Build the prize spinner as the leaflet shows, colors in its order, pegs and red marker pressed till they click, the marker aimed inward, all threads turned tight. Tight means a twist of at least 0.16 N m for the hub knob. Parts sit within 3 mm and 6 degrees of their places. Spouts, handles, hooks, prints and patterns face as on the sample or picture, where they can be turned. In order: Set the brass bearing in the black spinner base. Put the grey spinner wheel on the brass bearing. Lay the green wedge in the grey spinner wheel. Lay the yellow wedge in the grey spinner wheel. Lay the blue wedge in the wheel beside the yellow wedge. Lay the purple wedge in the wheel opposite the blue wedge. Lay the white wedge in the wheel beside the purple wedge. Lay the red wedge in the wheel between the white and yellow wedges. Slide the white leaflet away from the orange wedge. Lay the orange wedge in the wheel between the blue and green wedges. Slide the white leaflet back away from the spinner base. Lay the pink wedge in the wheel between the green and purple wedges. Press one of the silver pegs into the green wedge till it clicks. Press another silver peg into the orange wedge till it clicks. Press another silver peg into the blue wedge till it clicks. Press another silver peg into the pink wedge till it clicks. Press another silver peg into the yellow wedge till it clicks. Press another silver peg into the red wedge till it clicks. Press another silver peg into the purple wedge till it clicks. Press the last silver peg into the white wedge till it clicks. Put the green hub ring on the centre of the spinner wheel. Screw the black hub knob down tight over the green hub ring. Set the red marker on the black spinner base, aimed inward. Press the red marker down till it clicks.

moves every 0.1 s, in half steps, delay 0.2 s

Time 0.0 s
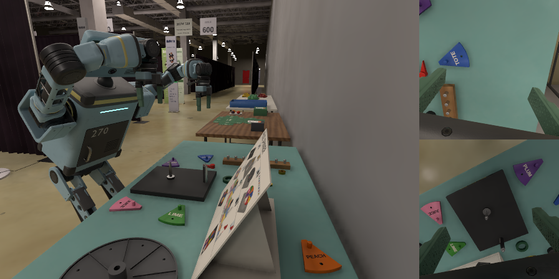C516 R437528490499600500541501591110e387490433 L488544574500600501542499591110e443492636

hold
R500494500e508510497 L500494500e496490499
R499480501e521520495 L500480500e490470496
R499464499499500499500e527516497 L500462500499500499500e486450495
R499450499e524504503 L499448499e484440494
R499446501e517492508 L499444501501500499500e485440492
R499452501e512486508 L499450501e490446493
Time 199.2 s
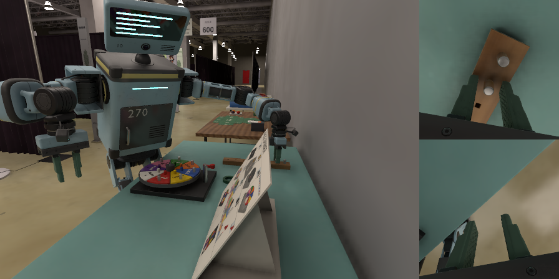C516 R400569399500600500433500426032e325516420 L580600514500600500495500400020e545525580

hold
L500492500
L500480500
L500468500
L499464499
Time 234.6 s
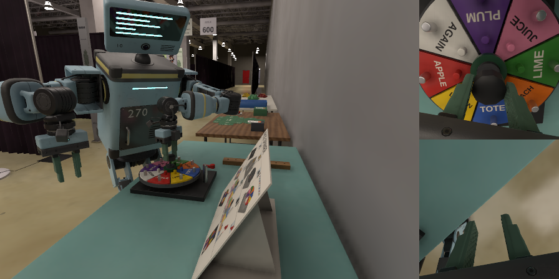C516 R400569399500600500433500426032e325516420 L456581471502600499553500585041e520529514

hold
hold
L501504499
L501510499
L500510500
L500508500
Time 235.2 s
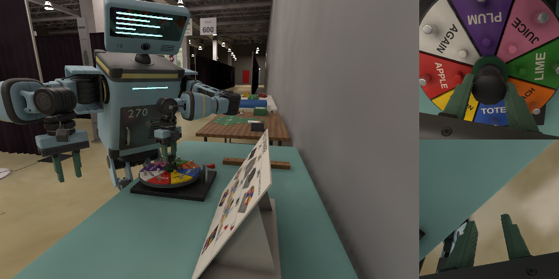C516 R400569399500600500433500426032e325516420 L457581471501600499553500585041e520530514

L500510500
L500510500
L500512500
L500512500501500499500
hold
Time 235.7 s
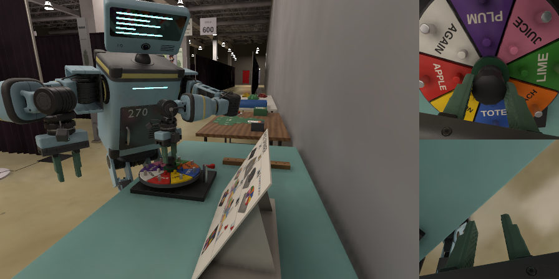C516 R400569399500600500433500426032e325516420 L457583471501600499553500585041e520530515

hold
L501508501
L503504503
L502504504
L499504504
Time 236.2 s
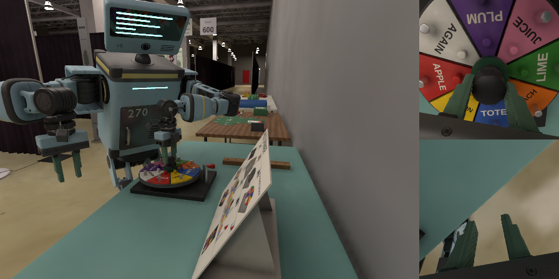C516 R400569399500600500433500426032e325516420 L457583471502600499553500585041e520530514

hold
L497500500
L497500497
L497500497
L498500496
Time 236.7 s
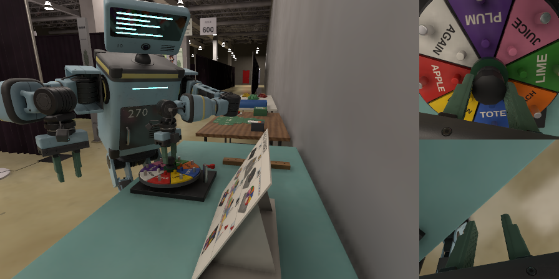C516 R400569399500600500433500426032e325516420 L456583471502600500553499585041e520530514

hold
L501500496
L504500496
hold
L506498497
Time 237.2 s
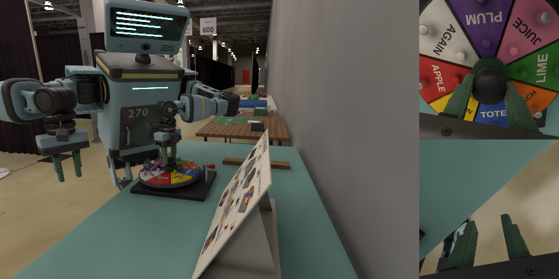C516 R400569399500600500433500426032e325516420 L456583471502600500553499585041e520530514

L506498500
L504500501
L503504500
L500506500
L499506499
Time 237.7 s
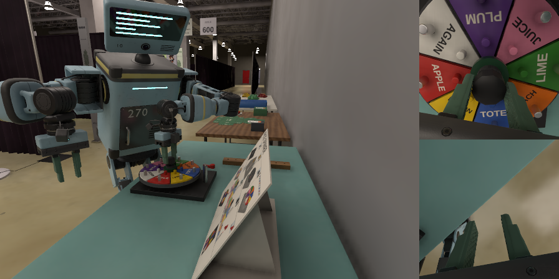C516 R400569399500600500433500426032e325516420 L457583471502600500553499585041e520531515

hold
hold
hold
L500502500499528501500
L500506500499562501500
L501504499500590500500e503482497
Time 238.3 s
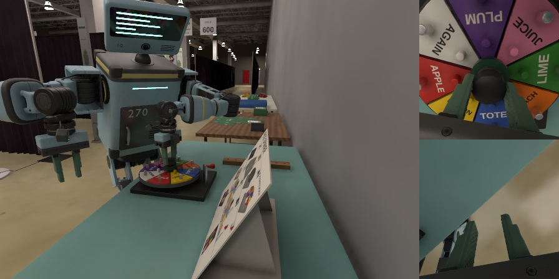C516 R400569399500600500433500426032e325516420 L457584471502600500555499584041e520531514

L501504499500606500500
L501504499500616500500
L501504499500616500500e501482499
L501504499500618500500
L500504497500618500500
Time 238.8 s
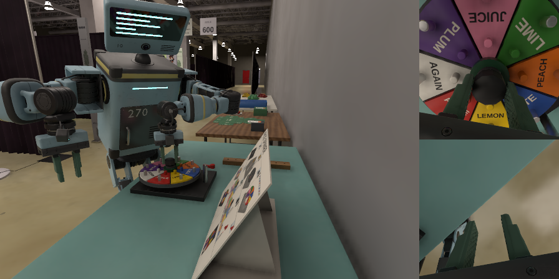C516 R400569399500600500433500426032e325516420 L457584471502600499600498507041e520526514

L500504497500618500500e503484497
L499504499499618501500
L499504499500618500500
L499504499500616500500e500484497
L499504499500618500500
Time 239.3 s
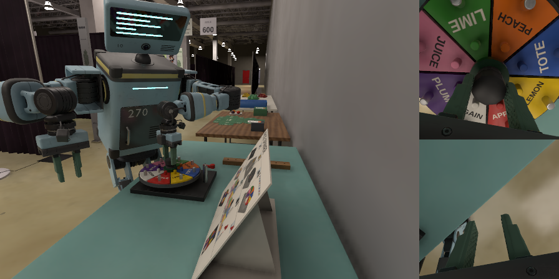C516 R400569399500600500433500426032e325516420 L457584471501600499552499415041e521522513

L499504499500618500500
L500504500500618500500
L500504500500618500500e499486499
L500504500500620500500
L500504500500618500500
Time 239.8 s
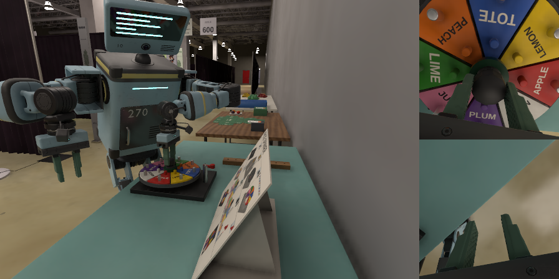C516 R400569399500600500433500426032e325516420 L457585471501600500439501421041e520518512

L500504500500618500500e498490496
L500504500500616500500
L500504500500616500500
L500504500500616500500e499492499
L500504500500604500500
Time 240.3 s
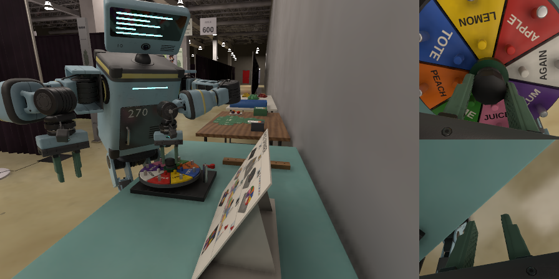C516 R400569399500600500433500426032e325516420 L457585471502600500400502507041e520516512

L500504500500584500511
L500504500500552500500
L500504500500524500500
L500502500500508500500
hold
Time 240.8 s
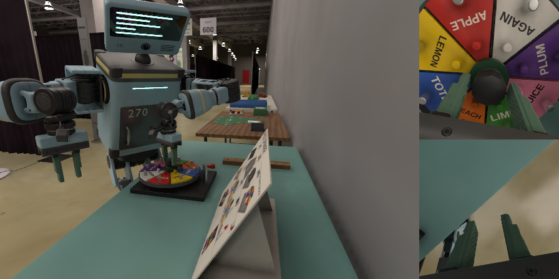C516 R400569399500600500433500426032e325516420 L456585471502600500432501573052e520515511

hold
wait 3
L500498500500472500500
L500496500500440500500e501496501
L500498500500414500500
L500500500500398500500
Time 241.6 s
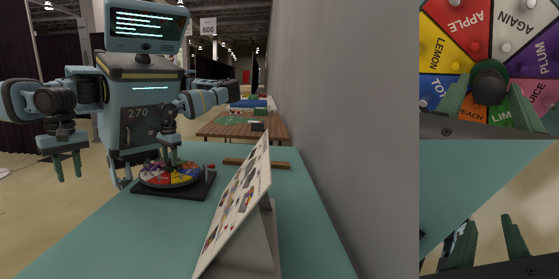C516 R400569399500600500433500426032e325516420 L456585471502600500423501564052e520515512

L500500500500390500500e503508503
L500500500500386500500
L500500500500386500500
L500500500500386500500e503508503
L500500500500386500500
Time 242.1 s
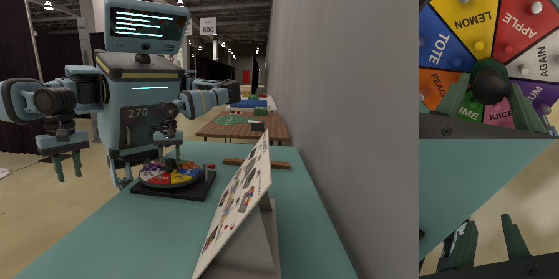C516 R400569399500600500433500426032e325516420 L456585471501600500407501462052e520517512

L500500500500388500500
L500500500500388500500e503508503
L500500500500388500500
L500500500500386500500
L500500500500388500500e500510503
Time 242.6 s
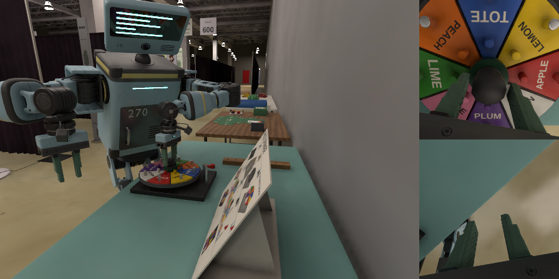C516 R400569399500600500433500426032e325516420 L456585471501600499487499401052e521520513

L500500500500388500500
L500500500500388500500
L500502500501388501500e501512501
L500500500500386500500
L500500500500388500500
